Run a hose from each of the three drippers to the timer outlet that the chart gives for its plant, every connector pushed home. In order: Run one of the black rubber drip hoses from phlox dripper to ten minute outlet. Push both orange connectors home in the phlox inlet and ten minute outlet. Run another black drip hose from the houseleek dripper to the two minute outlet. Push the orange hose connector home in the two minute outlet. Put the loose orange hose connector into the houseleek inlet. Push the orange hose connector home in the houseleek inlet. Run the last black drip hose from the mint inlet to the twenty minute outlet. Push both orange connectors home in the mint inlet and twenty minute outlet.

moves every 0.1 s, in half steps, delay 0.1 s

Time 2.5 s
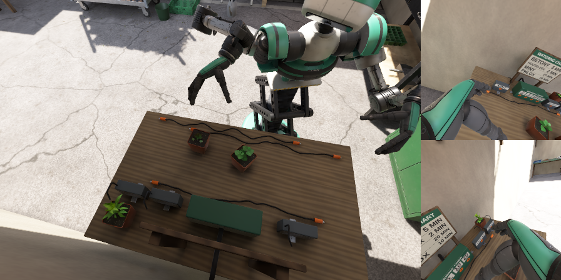C560 R500622350502567426400502498096t515488623i521606624m504606625r487607622l472604602e494618461 L630641328417556498487485598096t515512623i521394624m504394625r487393622l472396602e699678395

hold
R501494502 L500494500
R499482503e499484503 L499480503e499482503
R499466503e496466505 L499464503e498464508
R500450504497500499500e493452504 L500448504497500499500e495448512
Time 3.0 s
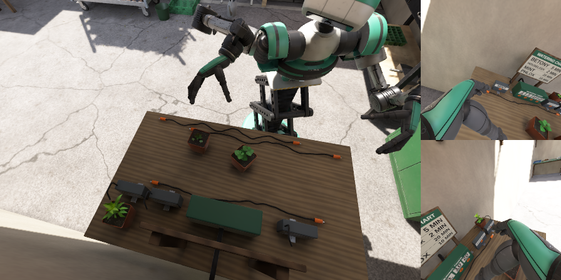C560 R500620350502567426400502498096t515488623i521606624m504606625r487607622l472604602e494618460 L630638328417556498487485598096t515512623i521394624m504394625r487393622l472396602e699677395

R500444504e492450498 L500444504e494444510
R499446503e491452496 L499446503e496444509
R500454500e494452497 L500452500e497448511
R501458497e494454497 L501458497e498452513
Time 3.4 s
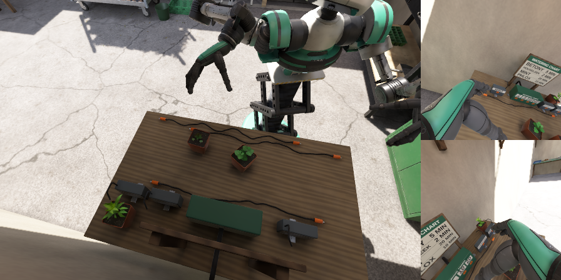C560 R500609351503566425400502498096t515488623i521606624m504606625r487607622l472604602e492608460 L630627329417556497487486598096t515512623i521394624m504394625r487393622l472396602e698666397

R499458498e494454497 L502458499e497452511
R500456500e494456497 L500458500e497452511
R500454500e493454495 L500456500e496452509
R500454500e494454494 L502456499e496452509
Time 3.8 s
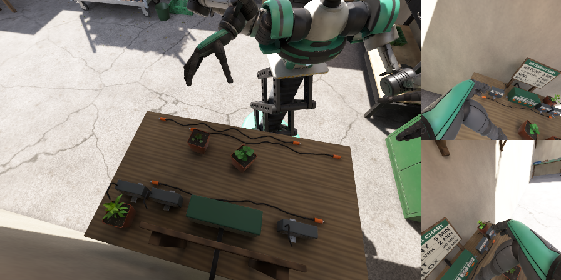C560 R500600351502566425400502498096t515488623i521606624m504606625r487607622l472604602e491599460 L630618328417556497487486598096t515512623i521394624m504394625r487393622l472396602e698656399

R501458497e494456494 L502458499e496452509
R501460497e495456496 L501460497e496454509
R501462497e495456496 L499462498501500502500e496456509
R502470499e497454499 L499470498e495460512
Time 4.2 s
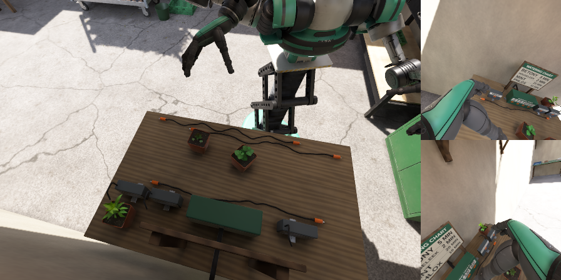C560 R500592350502566425400502498096t515488623i521606624m504606625r487607622l472604602e490590459 L630610328417556497487486598096t515512623i521394624m504394625r487393622l472396602e697646400

R502484499503500501500e498468501 Le497476511
hold
L502504499502500499500
hold
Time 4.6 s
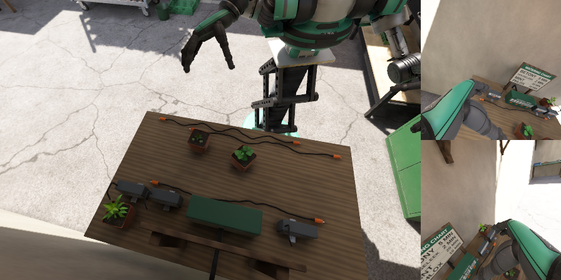C560 R500589350502567426400502498096t515488623i521606624m504606625r487607622l472604602e489583459 L630608328417556498487485598096t515512623i521394624m504394625r487393622l472396602e696641403

hold
hold
E503501
E521509
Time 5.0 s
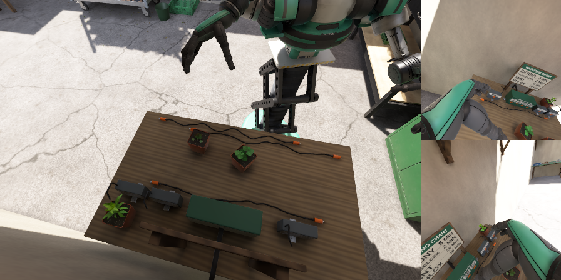C560 R500589350502567426400502498096t515488623i521606624m504606625r487607622l472604602e489584459 L630608328417556498487485598096t515512623i521394624m504394625r487393622l472396602e696641402

E552523
L500498500 E587538
E612549
E619552
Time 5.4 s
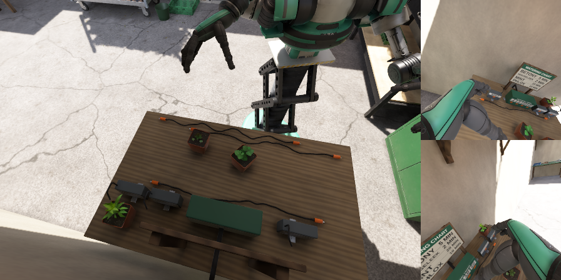C560 R500589350502567426400502498096t515488623i521606624m504606625r487607622l472604602e489584459 L630608328417556498487485598096t515512623i521394624m504394625r487393622l472396602e696641402

E604546
E572532
hold
hold
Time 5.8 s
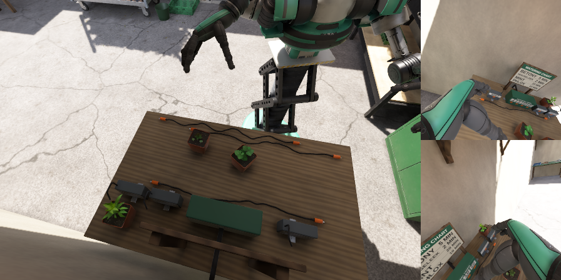C560 R500589350502567426400502498096t515488623i521606624m504606625r487607622l472604602e489584459 L630607328417556498487485598096t515512623i521394624m504394625r487393622l472396602e696641402

hold
hold
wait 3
B501497498
B502490494
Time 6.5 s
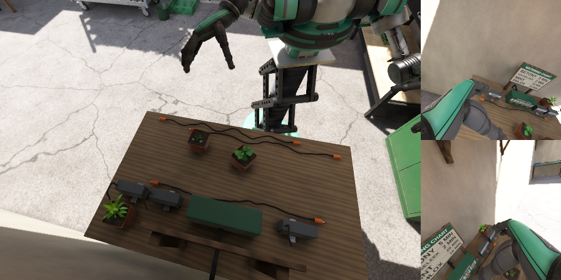C560 R500589350502567426400502498096t515488623i521606624m504606625r487607622l472604602e489584459 L630607328417556498487485598096t515512623i521394624m504394625r487393622l472396602e696641402

B504480488
B505470483
B507462478
B508454473
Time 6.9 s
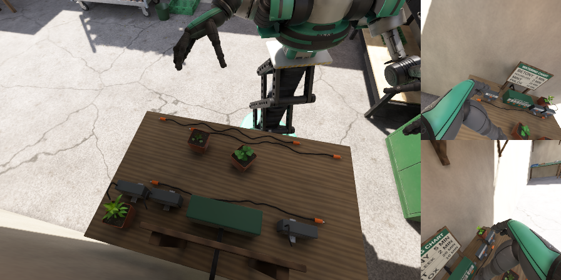C560 R492588352500567426400501501096t515488623i521606624m504606625r487607622l472604602e483584460 L621607325417555500490485598096t515512623i521394624m504394625r487393622l472396602e688641398

B509448469
B509442466
B510439464
B510436462
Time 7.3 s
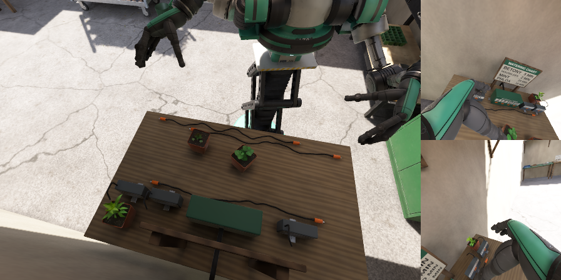C560 R463589356494567426400501509096t515488623i521606624m504606625r487607622l472604602e464584465 L590607319417556507498485599096t515512623i521394624m504394625r487393622l472396602e664641386

B511434461
B510434461
B511436462
B510439464
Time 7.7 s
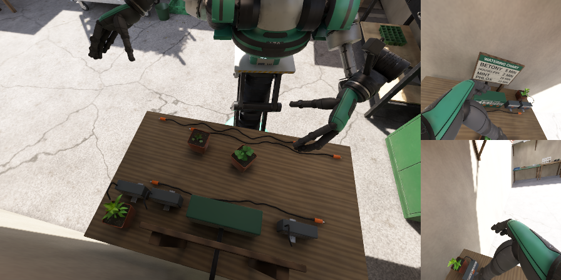C560 R428589366486567427402502520096t515488623i521606624m504606625r487607622l472604602e441584474 L550607316419556516509485598096t515512623i521394624m504394625r487393622l472396602e630641374

B510443467
B508449470
B507456474
B506464479
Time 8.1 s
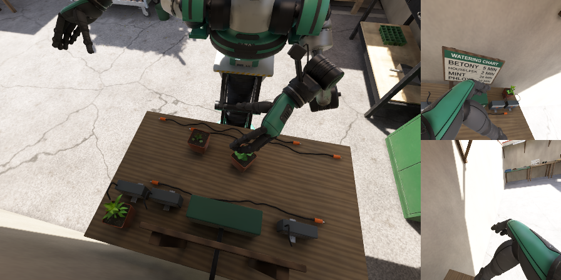C560 R397589377480567429404502529096t515488623i521606624m504606625r487607622l472604602e421584484 L514607316421556523518485597096t515512623i521394624m504394625r487393622l472396602e600641367

B505473484
B504482489
B502491494
hold
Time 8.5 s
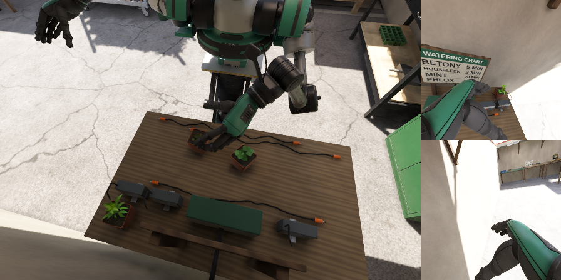C560 R381589385476567430406502534096t515488623i521606624m504606625r487607622l472604602e411584490 L495607318422556527523485596096t515512623i521394624m504394625r487393622l472396602e584641364

hold
hold
hold
hold
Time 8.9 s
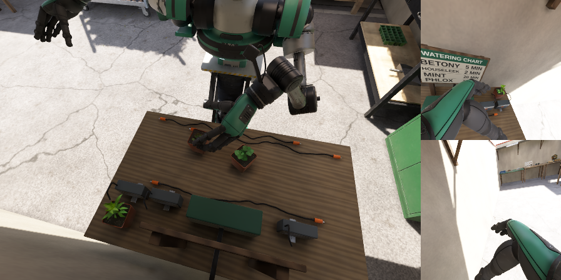C560 R382589385476567430406501534096t515488623i521606624m504606625r487607622l472604602e410584490 L496607318422556528523485596096t515512623i521394624m504394625r487393622l472396602e584641364

hold
hold
hold
hold
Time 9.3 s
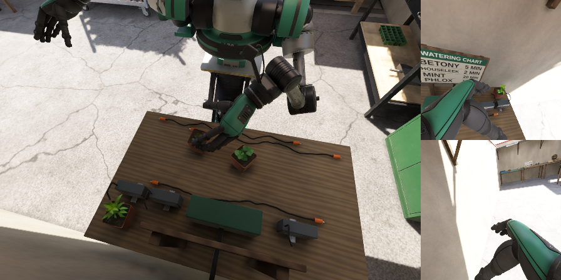C560 R381589385476567430406502534096t515488623i521606624m504606625r487607622l472604602e410584490 L495607318422556528523485596096t515512623i521394624m504394625r487393622l472396602e583641364

Li499500500m500504500
Li498500500m500524497r500516501l500505502
Li496500500m501550480r500543492l502529507
Li495500500m502554456r502562465l506558491
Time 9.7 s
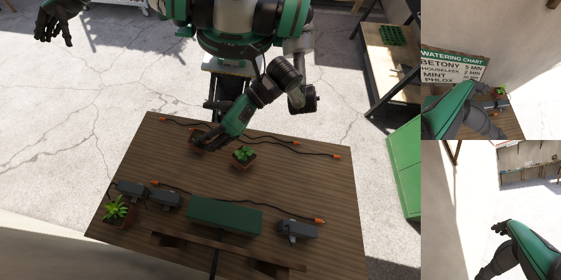C560 R382589385476567430406501534096t515488623i521606624m504606625r487607622l472604602e410584490 L495607318422556528523485596096t515512623i520394624m504402625r487397622l472397603e583641364

Lm502534457r503547448l507558463
Lm501512474l504532455
Ll501507467
Lm500501495l500500490
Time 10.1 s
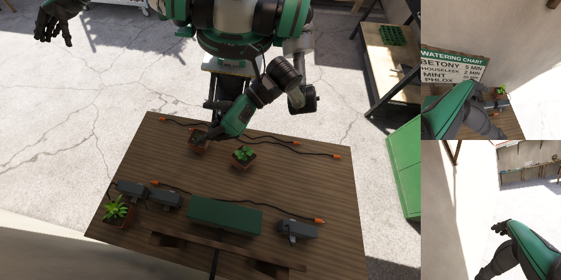C560 R382589385476567430406502534096t515488623i521606624m504606625r487607622l472604602e410584490 L495607318422556528523485596071t515512623i515396624m506456579r490460574l479462573e583641364

Lr500500496l501499495
Ri499500500m500496500
Ri497500500m500476497r500484501l500495502 Ll500500498
Ri496500500m501450480r500456492l502471507 Ll500500499
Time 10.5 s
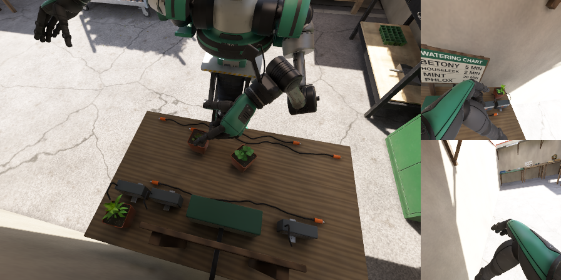C560 R382589385476567430406502534096t515488623i521606624m504605625r487607622l472604602e410584490 L495607318422556528523485596071t515512623i515396624m506456575r490460567l479461560e583641364

Ri495500500m502446456r502438465l506442491
Rm502466457r503453448l507442463
Rm501488474r502479458l505468455
Rl501493470
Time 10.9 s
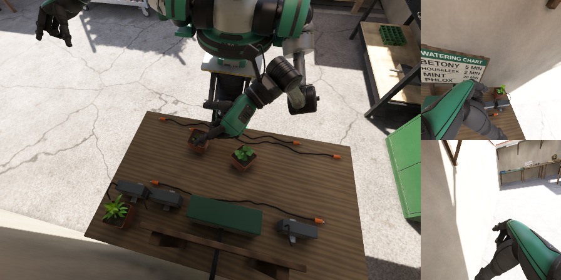C560 R382589385476567430406502534073t515488623i516605624m506546586r489543589l478545593e410584490 L495607318422556528523485596071t515512623i515396624m506456574r490460567l479461559e583641364

Rm500499495l500501487
Rt500501501i500494502r500501496 Lt500498501i500502501
R502504493503496503500t500507502i500487502 L507506494498498499500t500493501i500507501
R507510486508490506500t500511501i500484501l500500499 L516514488493494496500t500488501i500512501
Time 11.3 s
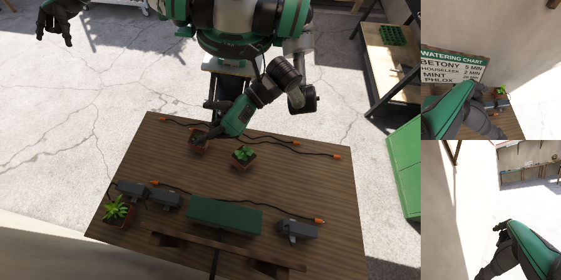C560 R382589385476567430406502534071t515488623i515604624m506544575r490539569l479539561e410584490 L495607318422556528523485596070t515512623i515397625m506456574r490460567l479461559e583641364

R512520472513482509500t500512501i500488500 L528526479490490492500t500486501i500512500
R516528463518476514500t500510500i500491500 L540536470485486487500i500511500
R521540450524470521500t500508500i500489500 L554548460479484482500i500511500
R527550440529464526500t500508500i500489500 L565558455475482475500t500497498i500511500
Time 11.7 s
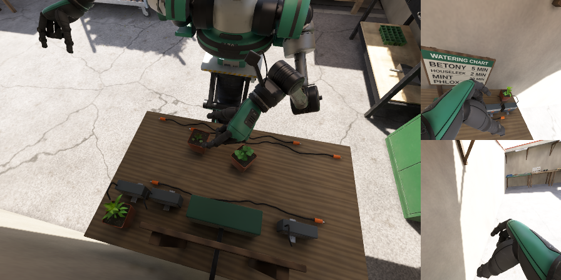C560 R383592381479571433403493524049t515501625i515587626m506544575r490540566l478539560e409584488 L500612314423561519516490598047t515496626i515412626m506456574r490460567l479461559e588642366

R531558433533462527500t500509500i500489500 L573564453476482471500t500492500i500511500
R531562433536462528500t500509500i500495500 L575566455477482466500t500489500i500510500
R531566433538464528500t500509500i500495500 L576566457479484464500t500489500i500505500
R531568435538466528500t500509500 L577564461480488462500t500491500i500504500
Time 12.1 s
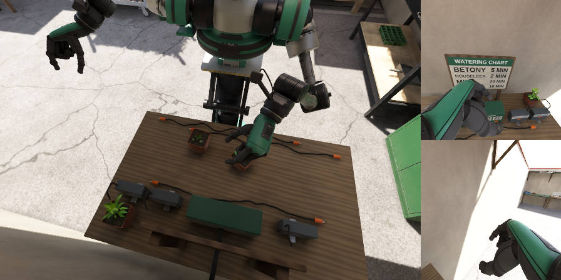C560 R389604368480581445404473495032t515512625i515574626m506544574r490540566l478539560e403587478 L514625304435576499504505600033t515489625i515426626m506457574r490460567l479461559e599644370

R533570434538466528500t500501499i500495499 L579566462482490459500t500498499i500504499
R536572436538468530500t501517496i502480494m500500498r500500498l501501498 L582566466484490459500t501484497i502520495m500500498r500499498l500500499
R536574438540468529500t500503500i499500500m501500500r500500499l501500500 L583564467485492456500t500498500i499500500m500499500r500499499l500500501
R537576440542468529500t501512498i501492498m500500499r500500499l500500499 L583564469487494454500t500499500i500498500m500500501l500500501
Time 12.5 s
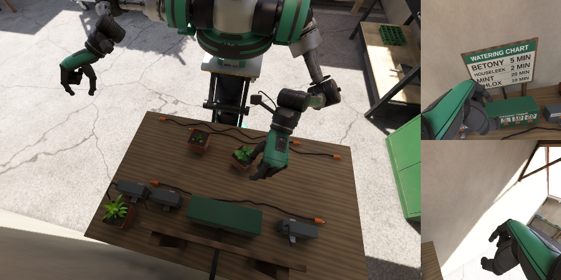C560 R396618356474589463415461464019t515521624i516566624m506543574r490540566l479539560e397601461 L531639296459590484499517599019t516479624i516434624m506457574r490460566l479461559e608644374

R539574441542468529500t500496501i499510502m500500501r500500501l500500501 L586562471489496453500t499503501i498490502m500500501
R542576442540468529500e516560424 L586564473491498453500
R546578443540468529500i499508502e521550427 L585562477492500452500
R548580443540468529500e526544428 L585562477494502452500i500499500
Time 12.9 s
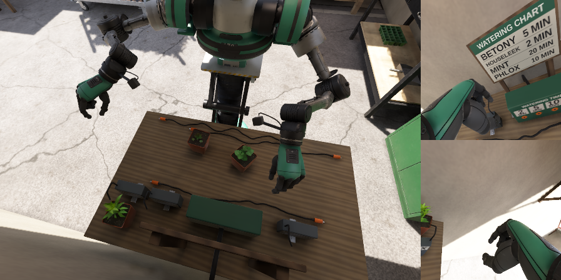C560 R403633345462591482435460435016t516525624i516568625m506543574r490540566l479539560e399618444 L549652289489596476504525597019t515478624i515430625m506456574r490459566l479461560e616641378

R552582444540468529500 L585562479496502451500
R554584444540466527500 L586562481498504451500
R560590442540466527500 L586564481498504451500
R564594441540466527500 L588564481501506452500
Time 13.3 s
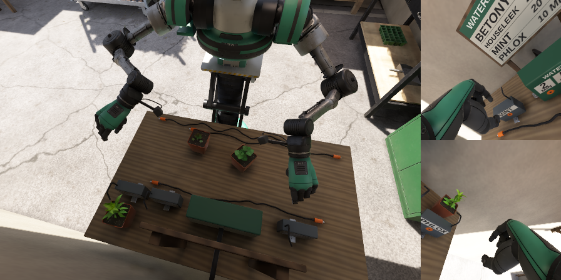C560 R413649334447585497459471414019t515523624i515571626m506543574r490540566l479539560e405627430 L567665285521594473514525596020t515477624i515429625m506456574r490459566l479461560e621639380

R570602442535466526500 L585568479503506454500e514490507
R571610444533468525500 L585572477504508456500
R570620448526472521500 L580578474504508458500
R563624454520478516500e562536450 L573580472505508462500
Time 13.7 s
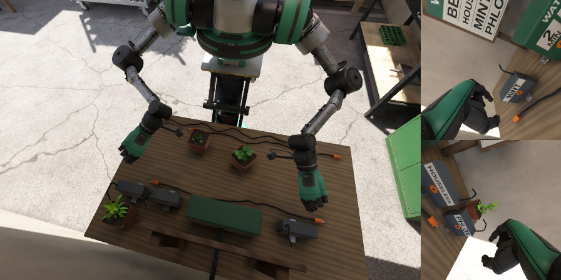C560 R425668322431573504484490402019t515523624i515571626m506543574r490540566l479539560e415635416 L585678281548583472525517595020t515477624i515429625m506456574r490459566l479461560e624637382

R551616463513486509500 L560576469504506472500
R536604471507492504500 L548568470502504483500
R524584482 L533554475500502492500
R516564490500498498500 L522540482
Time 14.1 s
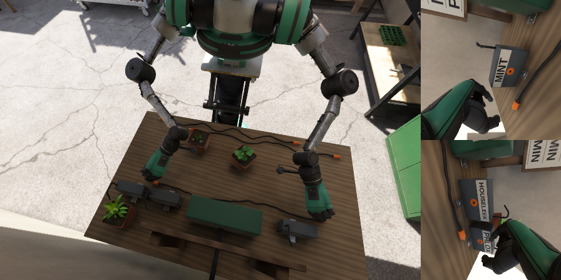C560 R436690314425566503495500400019t515523624i515571626m506543574r490540566l479539560e428642407 L599693275563572472532508594020t515477624i515429625m506456574r490459566l479461560e621640381

R507536496 L510522489500500498500
L503508497
hold
R498498500500500500500 L500500500
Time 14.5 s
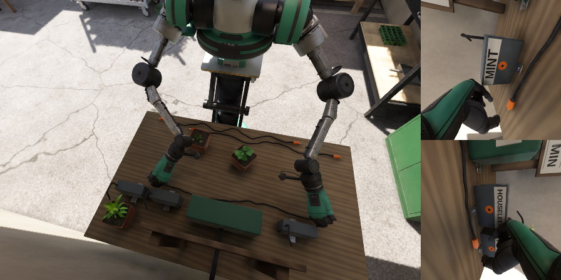C560 R438699312425566503496500400019t515523624i515571626m506543574r490540566l479539560e432645406 L602698272565571472533508594019t515477624i515430625m506456574r490459566l479461560e619642380

hold
hold
R499518496500496500500t500501501i500499500 L495518503500502500500t500498500i500502500
R498534492500494500500 L491538506t501490498i501509498m500500498r500500499l500500499
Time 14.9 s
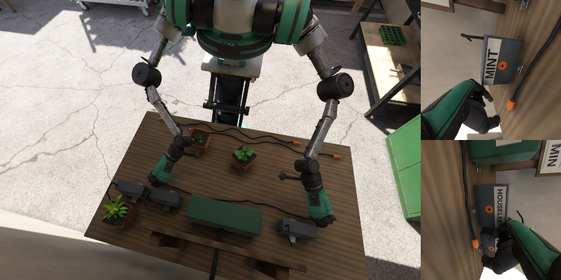C560 R438699312425566502497500400019t515523624i515571626m506543574r490540566l479539560e432644406 L602699272565571472533508594019t515477624i515430625m506456574r490459566l479461560e619642380

R499544494502494500500t500501500 L491552506500502500500t501482496i502517496m500500497r500500497l501500497
R500538498 L496546501t500501500i500498500m500500501r500500501l501500500
R502532500 L500538500i499492502m500500502l500500501
R502524501 L500528500r500500502
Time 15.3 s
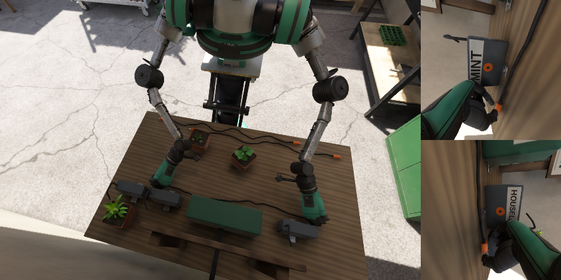C560 R438707311425566501500501400018t515524624i515570626m506543574r490540566l479539560e434646406 L601708273564571471534508594007t515468623i516437624m506457573r490460565l479461559e616645380

R500512502 L500516502
hold
Lt501502501
hold
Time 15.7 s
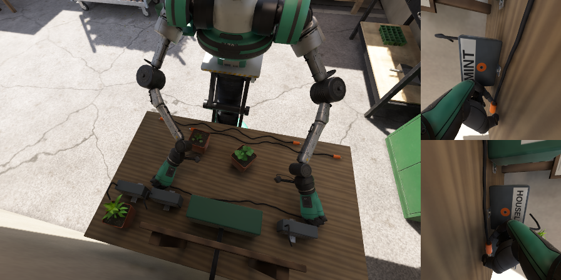C560 R438709311425566500500500400018t515524624i515571626m506543574r490540566l479539560e436647406 L601711273564571471534508594016t514474624i515431625m506456574r490459566l479461560e614647380

hold
R498502500t500504500i500494499 L502500500t502496501i500505500
Ri500494500 L504500499
Rt500504500i500494500 Lt502495500i500505500
R498500500t501504500i501495500 L501502498t501494500i500505500
Rt500504500i501493499 Lt501493500i500505500
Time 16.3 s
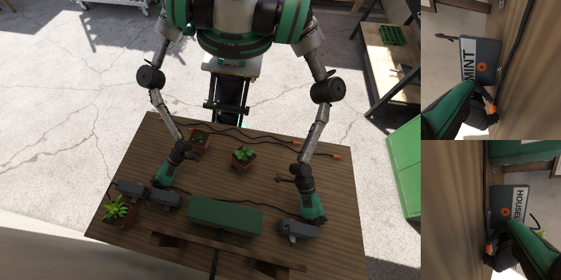C560 R438709311425566500500500400013t515527624i515567626m506543574r490540566l479539560e436647406 L601710273564571471534508594011t514471625i516435626m506456574r490459566l479461560e614646380

Ri501493499 L500502498i500506500
Rt500503500i501494500 Lt502493500i501506500
Rt500503500i500495500 Lt503494498i501505498
Rt500504500i501494500 Lt503487496i502511496m500500497r500500497l500500498
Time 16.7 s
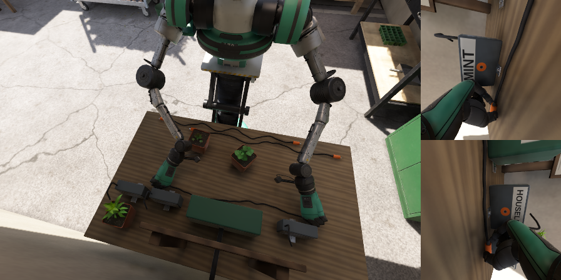C560 R438709311425566500500500400006t515531624i515562626m506543574r490540566l479539560e435647406 L601711273564571471534508594004t513467625i515439626m506456574r490459566l479461560e614647380

Rt500502500i501495499 Lt504481493i503517493l501500497
Rt501508497i502489496m500500498r500500498l500500498 Lm500500497r500500497
Rt502514495i503483493m500500497r500500497 Lt504481493i503518493m500500497r500500497l501499497
Rt502517494i503483493m500500497r500500497l501500497 Lm500500497
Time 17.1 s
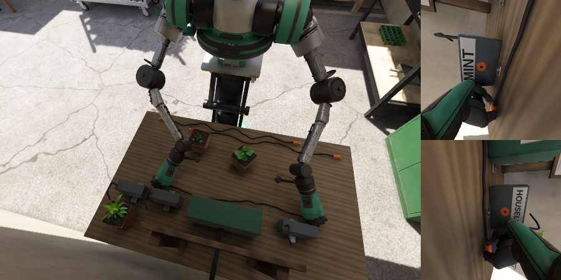C560 R438709311425566500500500400004t515532625i516560626m506543574r490540566l479539559e435647406 L601711273564571471534508594002t513465625i516440626m506456572r490460563l479461557e614647380

R500500500m500500497r500500497 Lm500500497r500500497l500500498
Rm500500497r500500497l501501497 Lm500500497r500500497l500500498
Rm500500497r500500497
Rt502512497i502489497m500500497r500500497l500500498 Lt504482494m500500497r499499497l500499498
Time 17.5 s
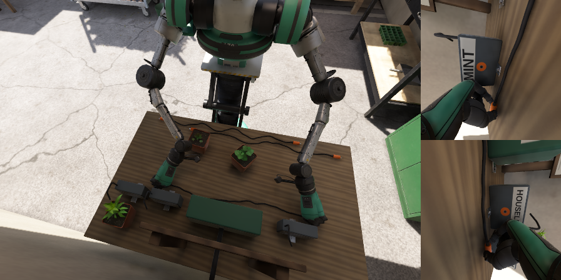C560 R438709311425566500500500400003t515533624i516558625m507544570r490540562l479540556e435647406 L601711273564571471534508594002t513465624i517440626m506456568r491460560l479460554e614647380

Rt501507498i501494498m500500497r500501497l500500498
R500498500t501509498i501492498m500500497l500500498 L500500500t504479493i502521492m500500497l500499498
R498492500t501511497i501491497m500500497r500501498l500501498 L500494500t505477491i503523490m500499498r500499499
R498484500m500500497r500501498l500501498e489490498 L498484500500502500500t504479492i503520492m500499498l500499499
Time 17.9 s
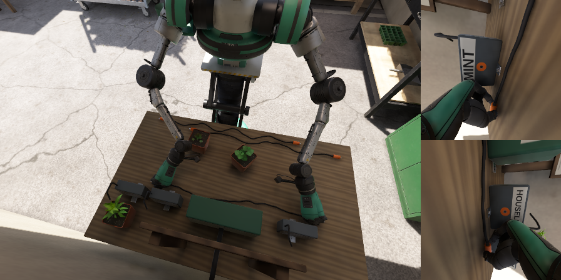C560 R438709311425566500500501400004t515532624i516559625m507544566r490541559l479540553e435647406 L601711273564571471534508594002t513465624i516440625m506456565r490459557l478459552e614647380

R498474500503500497500m500501498 L489470507504506501500t504486496i502513496r500499499
R499466504507498494500r500501499l500501499 L479460515508510500500t503488497i502511497r500499499
R500460508510496491500 L464452523515516501500r500499499e531470499
R498456511514492490500 L451450526520520499500e528466495
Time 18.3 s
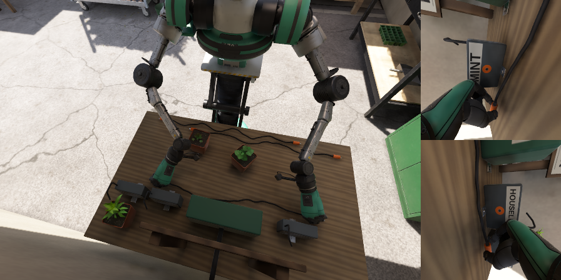C560 R437705311426567502500503400004t515532624i516559626m507545563r490542557l478541551e432645406 L599706274563572470537506593003t514466625i516440626m506455563r490458556l478458551e617644381

R495458512517488492500m500500499r499501499 L439446529524526498500t503487496i502512496
R491462513515482494500 L429448530528528497500t503484495i502515495
R488466511512478497500 L425452529530528495500t503482494i502517494
R488472511510474500500 L420456528529528493500t503480492i503519492
